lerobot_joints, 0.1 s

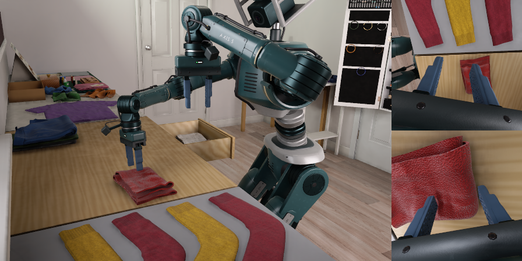R joints 72 -6 -76 48 72 -87 28, 530 68 853, -6 11 -99, 41 -91 -12, 62. L joints 116 70 -87 113 110 -113 -42, 360 327 1125, -1 2 -100, 100 0 -1, 41. Torso joints 386. Base. Camera 519 1219 1337, -16 -94 -30, -99 17 1
{"right_j1.pos": 71.9, "right_j2.pos": -5.7, "right_j3.pos": -75.7, "right_j4.pos": 48.5, "right_j5.pos": 72.3, "right_j6.pos": -86.8, "right_j7.pos": 27.7, "right_grip.pos": 56, "left_j1.pos": 116.2, "left_j2.pos": 70.0, "left_j3.pos": -86.8, "left_j4.pos": 113.3, "left_j5.pos": 110.0, "left_j6.pos": -113.0, "left_j7.pos": -42.5, "left_grip.pos": 37, "t1.pos": 385.9, "forward.pos": 0.0, "left.pos": 0.0, "turn_left.pos": 0.0}

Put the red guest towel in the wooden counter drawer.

{"right_j1.pos": 70.9, "right_j2.pos": -5.7, "right_j3.pos": -76.1, "right_j4.pos": 48.1, "right_j5.pos": 71.8, "right_j6.pos": -85.8, "right_j7.pos": 27.3, "right_grip.pos": 56, "left_j1.pos": 116.2, "left_j2.pos": 70.0, "left_j3.pos": -86.8, "left_j4.pos": 113.3, "left_j5.pos": 110.0, "left_j6.pos": -112.9, "left_j7.pos": -42.4, "left_grip.pos": 37, "t1.pos": 385.9, "forward.pos": 0.0, "left.pos": 0.1, "turn_left.pos": 0.0}
